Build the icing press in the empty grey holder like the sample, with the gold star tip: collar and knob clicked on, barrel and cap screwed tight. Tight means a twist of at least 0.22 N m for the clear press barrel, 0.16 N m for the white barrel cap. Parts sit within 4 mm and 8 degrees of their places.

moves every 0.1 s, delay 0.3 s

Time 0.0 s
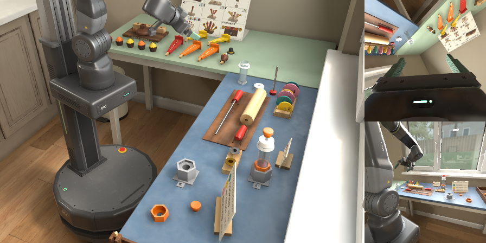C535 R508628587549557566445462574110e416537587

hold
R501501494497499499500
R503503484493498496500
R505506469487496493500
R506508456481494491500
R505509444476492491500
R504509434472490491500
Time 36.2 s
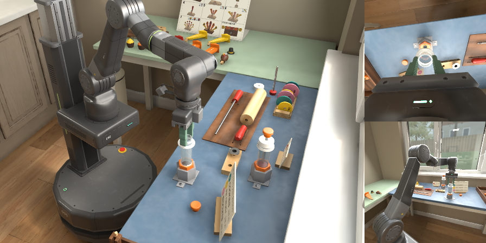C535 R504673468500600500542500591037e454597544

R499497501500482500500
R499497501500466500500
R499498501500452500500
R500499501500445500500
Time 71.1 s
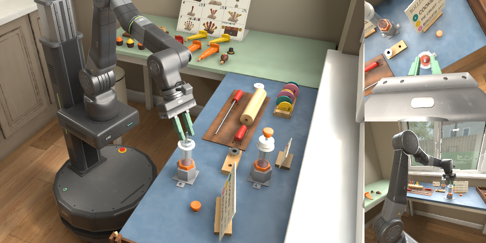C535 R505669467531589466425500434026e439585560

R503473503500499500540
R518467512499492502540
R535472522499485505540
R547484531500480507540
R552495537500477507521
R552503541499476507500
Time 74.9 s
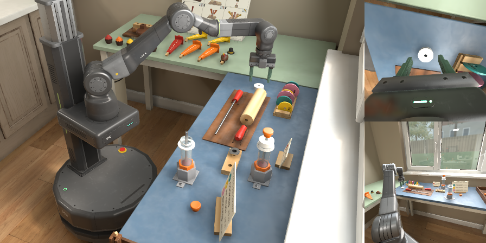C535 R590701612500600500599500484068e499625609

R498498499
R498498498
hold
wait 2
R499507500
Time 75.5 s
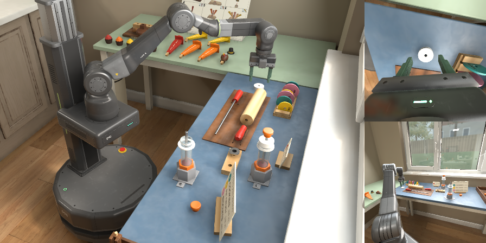C535 R590701612500600500599500484068e499625609

R500515500
R500519500
R499517499500500500474
R499511499
R499505500
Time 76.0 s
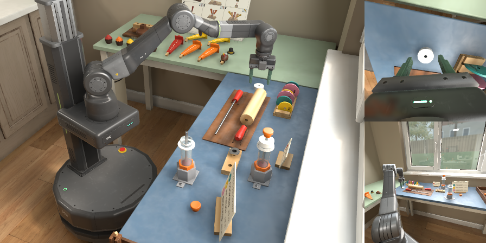C535 R590704611500600500599500484068e500626609

R499501500
hold
hold
R499500500500500500495
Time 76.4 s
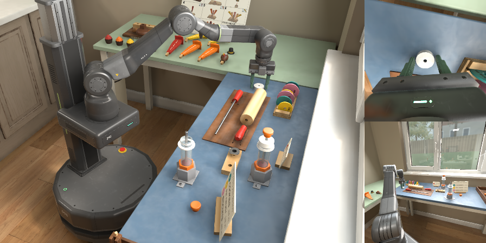C535 R590710611500600500599500484046e501628609

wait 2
R499488499500497500500
R499473496500493500500
R498458487500490499500
R497452477500488499500
R496452464500488500500
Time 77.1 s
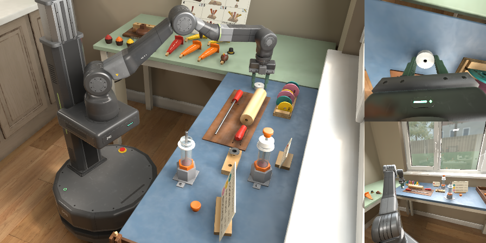C535 R591707611500600500599500487046e501628609

R495457455500489501500
R493463448500490500500
R491468445500491500500
R489473443500492500500
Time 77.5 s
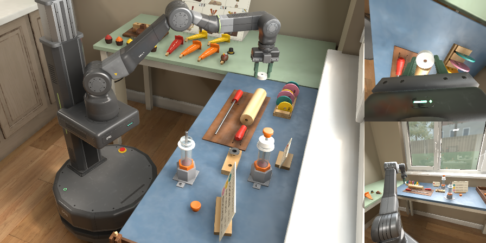C535 R589688599500600500600500504046e497621604

R487477442500492500500
R484479441499493500500
R481480441499494500500
R479483442500494500500
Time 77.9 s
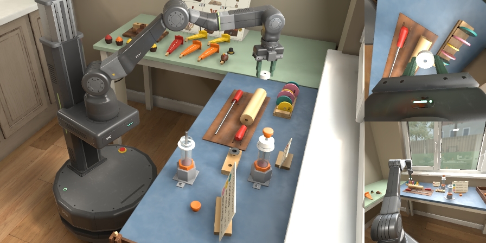C535 R586675576500600501598500517046e495617592

R477484442500494500500
R474486443500495500500
R472487443499496500500
R470488444499496500500
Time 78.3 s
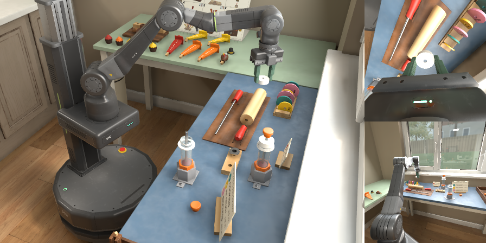C535 R578668551500600500596500527046e490612580

R468489446500495500500
R465490448500495500500
R464491449500496500500
R463491451499496500500
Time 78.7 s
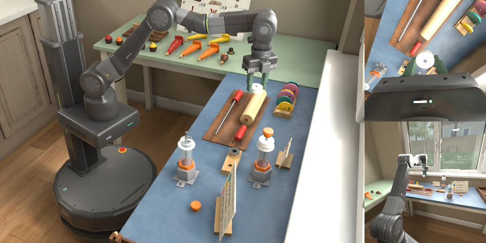C535 R566663527500600500594500533046e484608570

R461492454499496500500
R460491457500496500500
R459492458500496500500
R459494460500496501500
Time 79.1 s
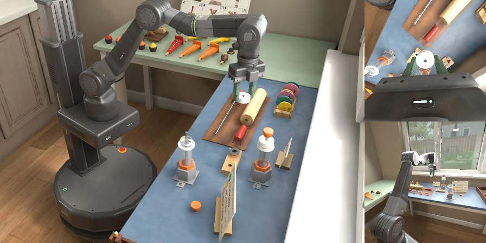C535 R551659506500600500592500539046e476604560

R458494463499496501500
R458496466499497500500
R458496469500497500500
R458499471500496500500
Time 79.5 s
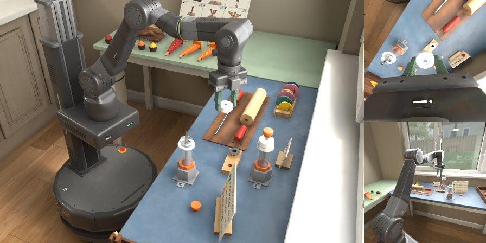C535 R534656488500600500589500545046e468600553

R460501473500496500500
R461506477500497500500
R466512481500497501500
R479518489
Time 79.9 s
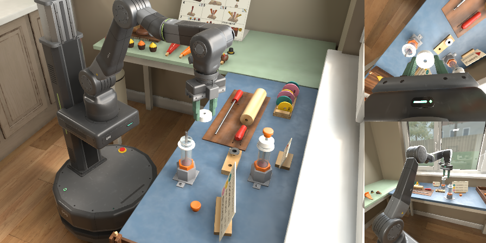C535 R516656475500600500587500550046e459597548

R492520496
R498513501499500500500
hold
hold
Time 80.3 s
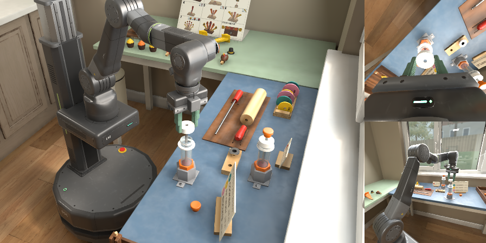C535 R504662468500600500585500552046e454596545

hold
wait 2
R500500501
hold
hold
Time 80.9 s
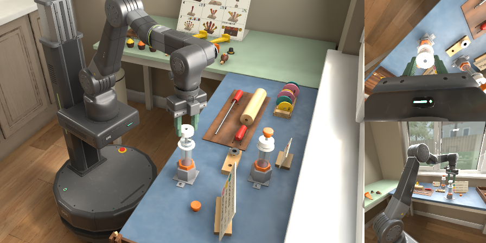C535 R504664468500600500585500552046e453596545

R500499502
hold
hold
R499501500
R499504500
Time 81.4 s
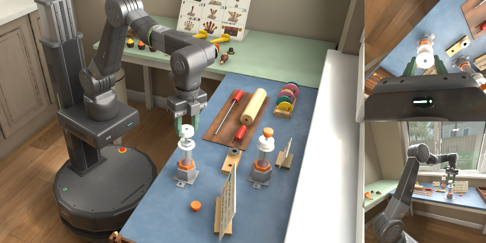C535 R504664468500600500585500552046e453596545

R499506501
R499507501
R500504501
hold
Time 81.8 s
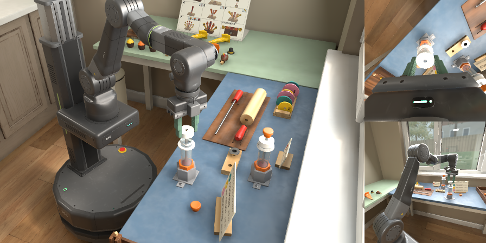C535 R504666468500600500585500552046e453596545

hold
R499499501
R499500501500500500509
R499502501
R500505500
R500506500
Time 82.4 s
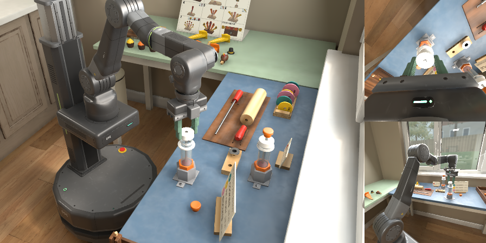C535 R504667468500600500585500552046e454596545

R499507501
R499505501
R500503501
R500502501
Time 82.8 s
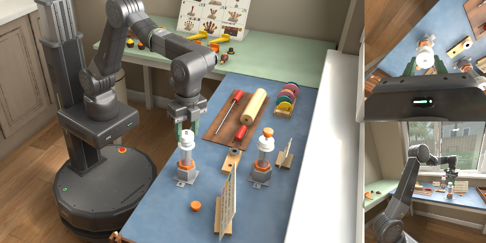C535 R504669468500600500585500552046e454596545

R499501501
R500501501500500500509
hold
hold
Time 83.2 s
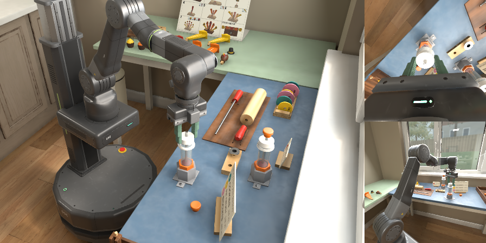C535 R504671468500600499585500552046e454597544

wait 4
R500501501500501500504
hold
R500500501500502499500
R500501501500503499500
R500502501500509500500
R500503501500518500500
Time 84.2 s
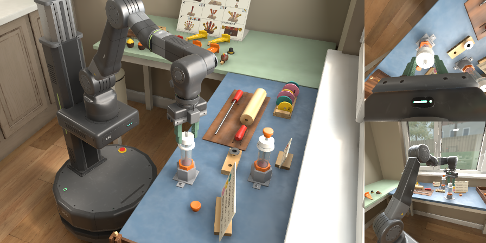C535 R504671468500600500586501552046e454597544

R500503501500534499500
R499503501500548499500
R500503501500554499500
R500503501500556499500
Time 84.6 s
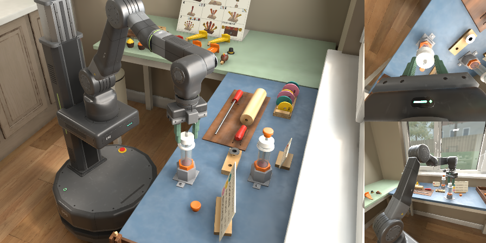C535 R504671468500600500594500534046e454597544

R500503501500557499500
R500503501500557499500
R500503501499556499500
R500503501499556500500
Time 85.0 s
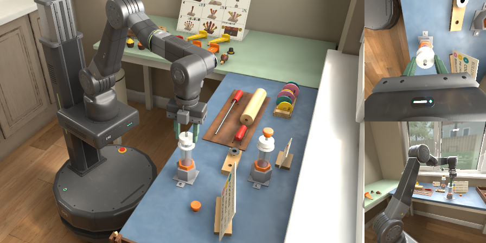C535 R504671468500600500590500457046e454597544

R500503501499557500500
R500503501499557499500
R500503501499556500500
R500503501499556500500
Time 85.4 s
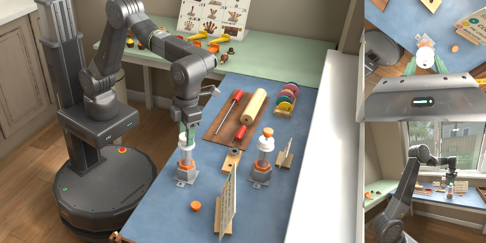C535 R504671468500600500531500405046e454597544

R500503501499557500500
R500503501499557500500
R500503501499556500500
R500503501499556500500
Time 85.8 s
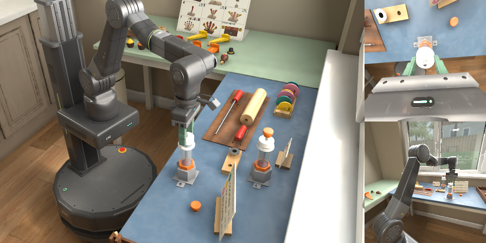C535 R504671468500600500451500413046e454597544

R500503501500557500500
R500503501500557500500
R500503501500556500500
R500503501500556500500
